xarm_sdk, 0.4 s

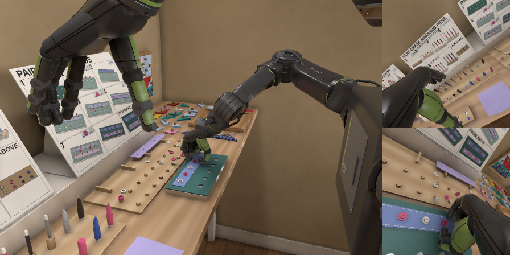R 479 -225 15, -1 0 -100, 94 -35 0, 11, tips 17 28 107, 18 63 108, 7 43 71, -10 41 63, -21 39 57. L 424 285 327, 0 0 -100, -100 0 0, 96, tips 15 12 123, 21 -106 124, 4 -106 125, -13 -107 122, -28 -104 102. Base. Camera 214 566 435, 31 -89 -34, -94 -33 0
right.set_servo_cartesian([479.5, -224.9, 15.5, -179.8, 0.2, 69.3])
right.set_gripper_position(93)
right.move_thumb(17.3, 27.9, 107.2)
right.move_index(17.7, 63.4, 107.6)
right.move_middle(6.8, 43.4, 70.8)
right.move_ring(-10.3, 41.0, 62.9)
right.move_little(-21.4, 39.4, 57.0)
left.set_servo_cartesian([423.6, 284.8, 326.8, 179.9, 0.0, -90.0])
left.set_gripper_position(850)
left.move_thumb(15.0, 12.0, 123.1)
left.move_index(21.1, -105.7, 124.2)
left.move_middle(4.0, -106.2, 125.3)
left.move_ring(-12.5, -106.9, 121.5)
left.move_little(-28.1, -104.4, 102.2)
base.move(0.0, 0.0, 0.0)

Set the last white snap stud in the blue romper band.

right.set_servo_cartesian([478.8, -224.4, 24.2, -179.8, 0.2, 69.4])
right.set_gripper_position(70)
right.move_thumb(17.3, 30.8, 106.3)
right.move_index(17.6, 62.7, 107.6)
right.move_middle(5.8, 43.8, 73.8)
right.move_ring(-10.3, 40.0, 65.9)
right.move_little(-21.4, 39.3, 58.7)
left.set_servo_cartesian([423.7, 284.9, 326.8, 179.9, -0.1, -90.0])
base.move(0.0, -0.1, 0.0)
